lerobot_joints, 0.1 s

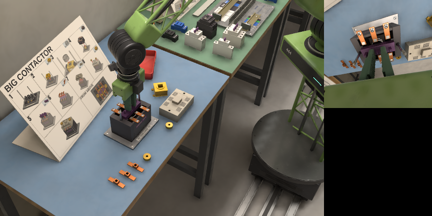R joints -8 44 87 0 48 60, 940 128 100, 0 0 -100, -79 -62 0, 16. Torso joints 629. Base. Camera 1154 1017 1024, -24 -66 -71, -94 34 1
{"j1.pos": -8.3, "j2.pos": 44.2, "j3.pos": 87.4, "j4.pos": -0.1, "j5.pos": 48.2, "j6.pos": 60.3, "grip.pos": 15, "t1.pos": 629.4, "forward.pos": 0.0, "left.pos": 0.0, "turn_left.pos": 0.0}

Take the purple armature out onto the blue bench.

{"j1.pos": -8.3, "j2.pos": 44.3, "j3.pos": 87.4, "j4.pos": -0.1, "j5.pos": 48.0, "j6.pos": 60.1, "grip.pos": 0, "t1.pos": 629.5, "forward.pos": -0.1, "left.pos": -0.2, "turn_left.pos": 0.0}
